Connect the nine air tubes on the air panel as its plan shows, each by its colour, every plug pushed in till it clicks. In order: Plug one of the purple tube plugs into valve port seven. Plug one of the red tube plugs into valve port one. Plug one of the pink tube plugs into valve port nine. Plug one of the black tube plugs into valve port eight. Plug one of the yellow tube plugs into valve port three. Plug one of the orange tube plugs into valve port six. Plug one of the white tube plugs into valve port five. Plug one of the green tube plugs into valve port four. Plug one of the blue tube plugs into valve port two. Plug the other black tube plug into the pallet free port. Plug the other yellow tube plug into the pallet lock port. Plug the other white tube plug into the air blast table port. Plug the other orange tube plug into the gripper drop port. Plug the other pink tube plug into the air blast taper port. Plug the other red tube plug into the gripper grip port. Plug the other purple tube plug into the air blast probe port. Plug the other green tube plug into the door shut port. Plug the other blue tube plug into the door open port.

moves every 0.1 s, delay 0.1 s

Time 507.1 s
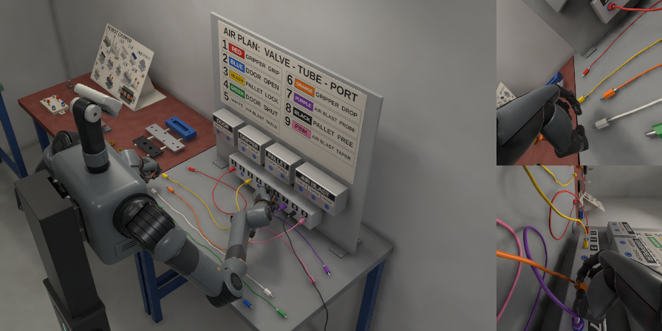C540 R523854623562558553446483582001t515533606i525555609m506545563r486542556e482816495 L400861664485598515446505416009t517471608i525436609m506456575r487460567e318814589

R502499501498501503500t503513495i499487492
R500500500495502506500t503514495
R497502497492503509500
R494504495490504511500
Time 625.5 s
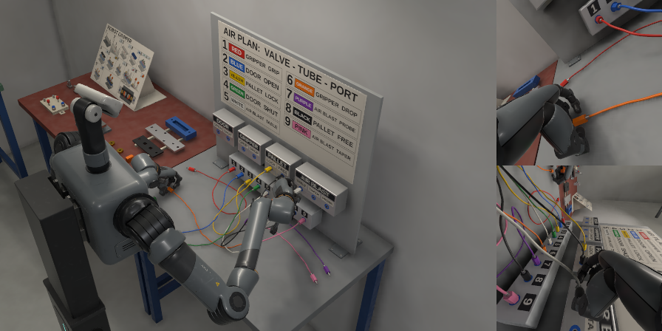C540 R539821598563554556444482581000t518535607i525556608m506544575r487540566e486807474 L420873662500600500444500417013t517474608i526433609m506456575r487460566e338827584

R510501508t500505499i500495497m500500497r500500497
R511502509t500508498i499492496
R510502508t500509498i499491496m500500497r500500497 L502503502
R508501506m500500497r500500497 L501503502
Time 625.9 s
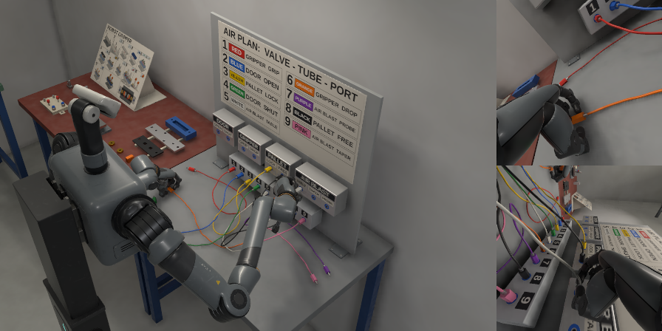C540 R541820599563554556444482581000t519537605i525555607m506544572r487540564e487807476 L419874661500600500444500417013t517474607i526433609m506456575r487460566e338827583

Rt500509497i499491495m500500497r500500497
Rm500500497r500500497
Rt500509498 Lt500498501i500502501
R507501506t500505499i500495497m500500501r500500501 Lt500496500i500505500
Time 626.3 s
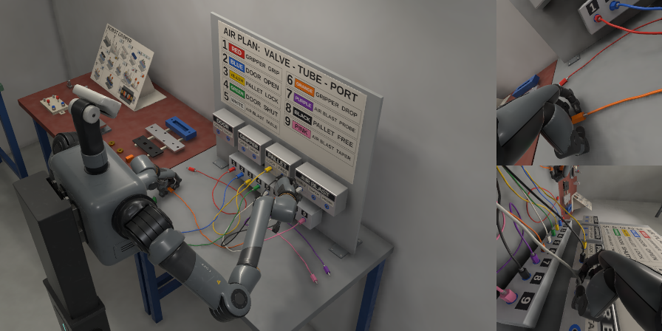C540 R541821599563554556444482581000t519537605i525555607m506544568r487540560e487807476 L419874661500600500444500417013t517474607i526433609m506456575r487460566e338827583

R506501505t499498501i500503500m500500504r500500504 Lt500496500
R504500502t499493503i501508502m500500506r500500506 L502503502t500497500i500505500
R500498500t498492503i501509502m500500505r500500505 Li500505500
R496493496499501502500t498491504i501509503 L501502501t500498500
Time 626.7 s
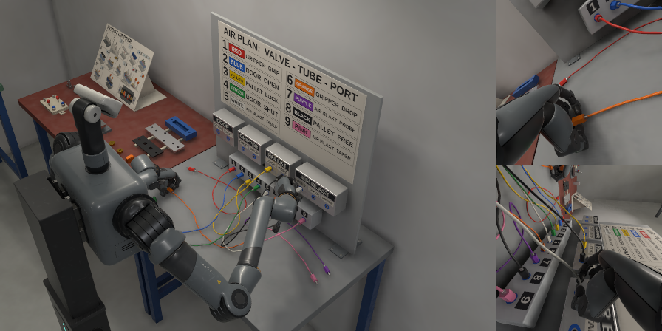C540 R541820599563554556444482581000t519535605i525559607m506544573r487540565e487807476 L419874662500600500444500417006t517470607i525439609m506456575r487460566e338827583

R491488492497502505500t497492503i500504501 Li500504500
R484481485494504509500t499498501i500501500 Lt500501500i500501500
R480477478491508512500t500501500i500499500 L500502499t500499499i500502499m500500497r500500498
R483481473491514514500t501502499 Lt501498499i500503498r500500497
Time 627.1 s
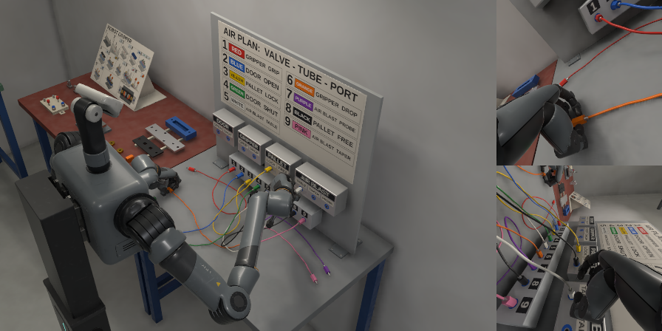C540 R535814594560563549450482585011t517527608i526565609m506544574r487540567e486806473 L420874662500600500444500417005t517470607i525441608m506456575r487460566e338827583

R489489470492520515500i500499500 Lt501496499i500504499m500500497
R500500467495525515500 Lm500500497r500500497
R510507466497529514500 L500501500502500502500m500500497r500500497
R516511467498531513500e482517503 L500501500507500506500t501496499i500504499m500500497
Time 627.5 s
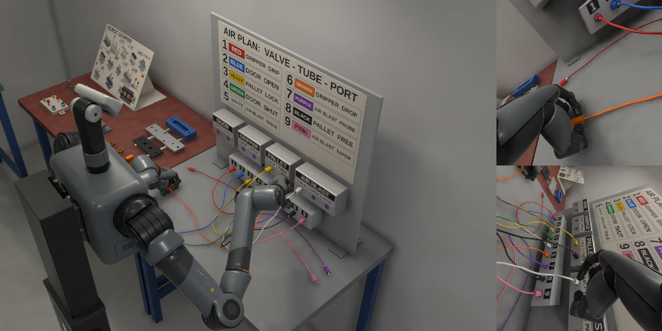C540 R532812580556579524483483597009t517529607i526564609m506544574r487540567e482808469 L420874662500600500444500417004t517469607i525442608m506456570r487460562e338827583

R518513467498531512500 L500501499513499511500m500500497r500500497
R518515466498532512500 L501502499517499515500e506503496
R519516466498532512500 L501502498519500517500m500500497r500499497
R520521469500532513500 L501503498520500517500e505502501
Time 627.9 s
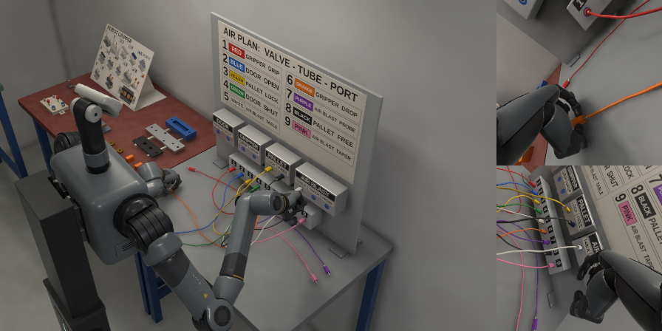C540 R540818562544590496537486592009t517529607i526564609m506544574r487540567e474816471 L419873662480595524444509418003t517469606i525442608m506456567r487459558e341828581

R520529473502531513500 L501504499520500517500m500500497
R519540478505530512500 L501505499521500518500m500499498r500499499
R519548482508530511500 L500505499521499517500
R519552484509529511500 L500505500516500514500
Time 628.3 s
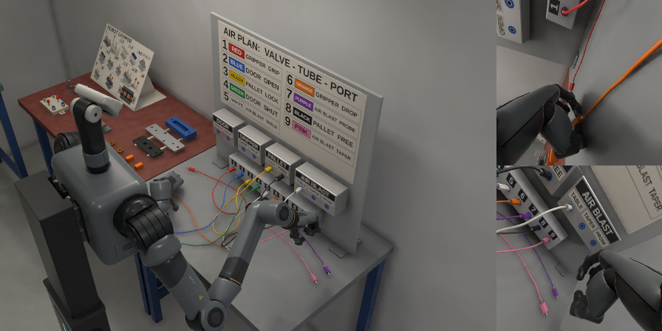C540 R547831552524596488572490569009t517529607i526564609m506544574r487540567e470820475 L419872662460578548442518421003t517469606i525443607m506455564r487458557e343829582

R518553486509527511500 L499506501511500510500
R516551487509526510500
R514546488508524509500 L498505502501500502500
R510534492505517506500 L498505502500500501500
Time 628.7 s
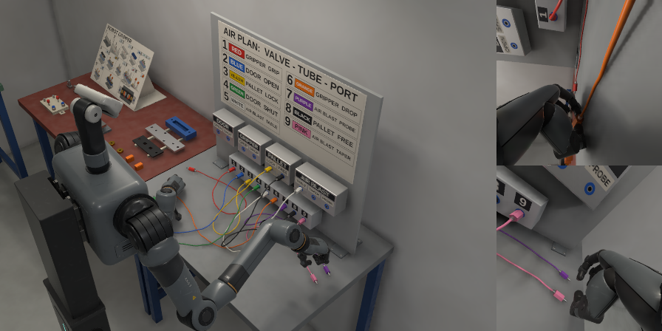C540 R554853546505600496594497533009t517529607i526564609m506544574r487540567e463825482 L419872662452566558440523424003t517469606i525444607m506455564r487458557e346829584

R507521496503510503500
R503510499502505501500
hold
hold
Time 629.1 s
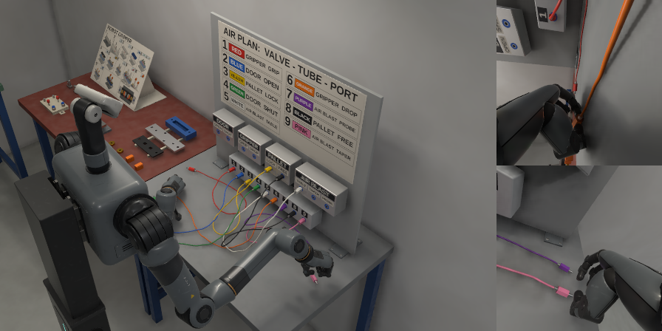C540 R557861544500600501598500520009t517529607i526564609m506544574r487540567e461827486 L419872662452566558440523424003t517469606i525444607m506455564r487458557e346829584

hold
hold
hold
R500500502
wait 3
L498502502499500501500t502492498i500505499m500500501r500500501
L498498502498500501500t502487495i499509496
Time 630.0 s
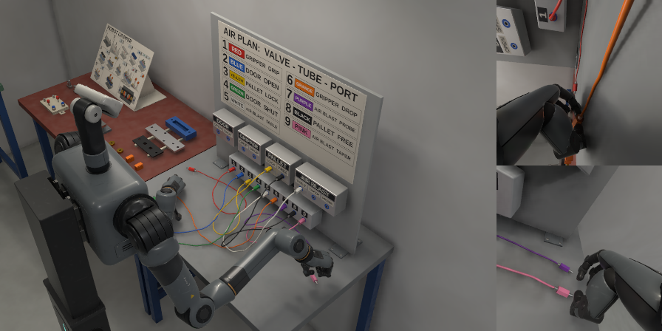C540 R557861544500600501598500520009t517529607i526564609m506544574r487540567e461827486 L419872662452566558439522424003t517469606i525444607m506455564r487458557e346829584

L501489502498501501500t503486495i499510495
R500500501 L506479500497504501500i499512494m500500499r500499499
L515470497497509501500i499513493
L523465494498514501500
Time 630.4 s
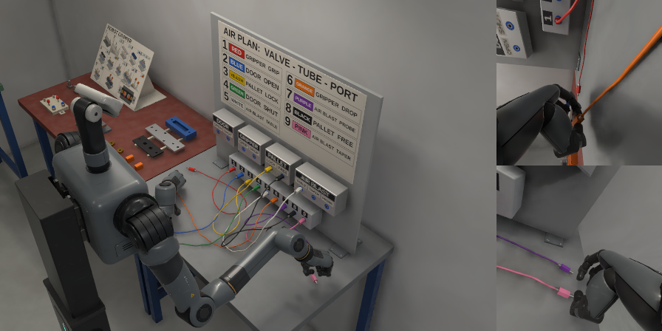C540 R557861544500600500598500520009t517529607i526564609m506544574r487540567e461827486 L422864662454568557434517427001t516467607i525443609m506455564r486457557e345829584

L533460493499519500500t504487494e499500513
L540458492499523500500e501500519
L542459492499525500500e504500522
L541460491499525499500e507500524
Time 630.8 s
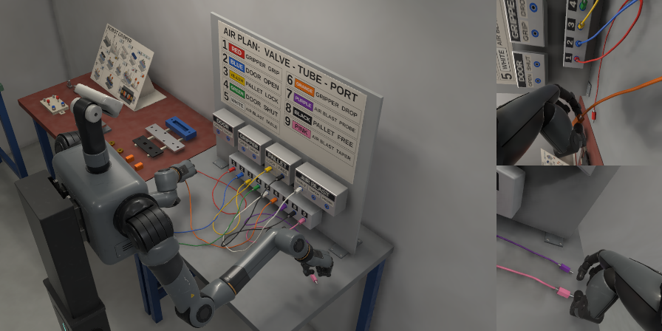C540 R557861544500600501598500520009t517529607i526564609m506544574r487540567e461827486 L437849659471569567416516448001t516467607i525443609m506455563r486457557e346829588

L540462488499526499500
L540464486499527500500
L540466483498528500500
L540468481497529500500
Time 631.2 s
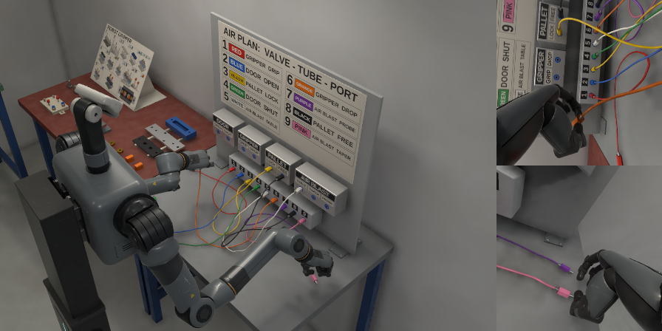C540 R557861544500600501598500520009t517529607i526564609m506544574r487540567e461827486 L456832654499570572402515484001t516467607i525443609m506455563r486457556e349829600

L540469479497530500500
L540470479496530501500
L539471479496530501500
L539474481496529500500
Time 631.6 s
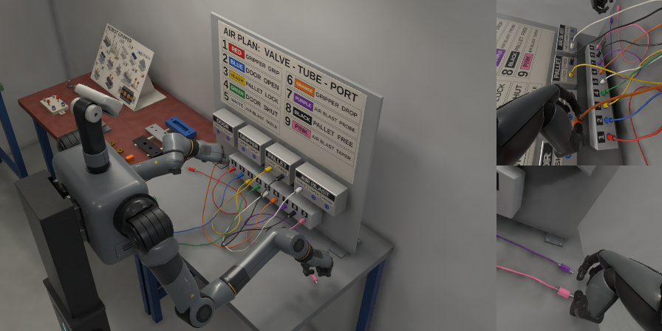C540 R557861544500600500598500520009t517529607i526564609m506544574r487540567e461827486 L474819645528573562405514528001t516467607i525443609m506455563r486457556e357825617

L536482487497524500500
L531492494497518500500
L524506502498511500500
L518516509499505500500
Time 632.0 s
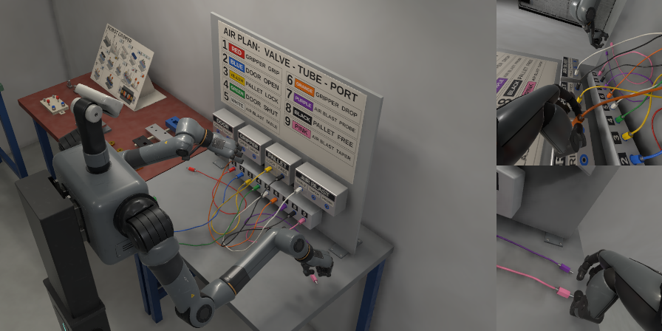C540 R557861544500600500598500520009t517529607i526564609m506544574r487540567e461827486 L490813639546575547419514557001t516467607i525443609m506455563r486457556e368817631

L514519511499502500500
L511517509
L507513507
L504508504
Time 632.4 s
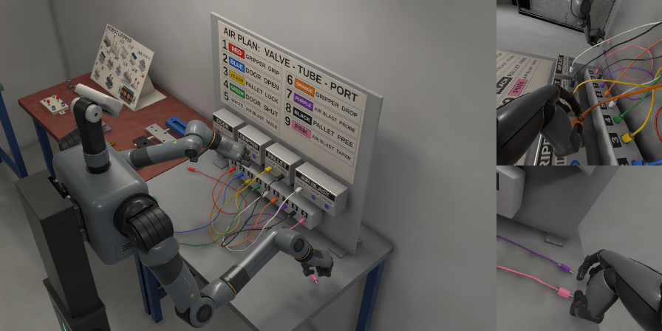C540 R557861544500600500598500520009t517529607i526564609m506544574r487540567e461827486 L496821643547576545420515559001t516467607i525443609m506455563r486457556e372816633

L502504502
L500501500
hold
hold
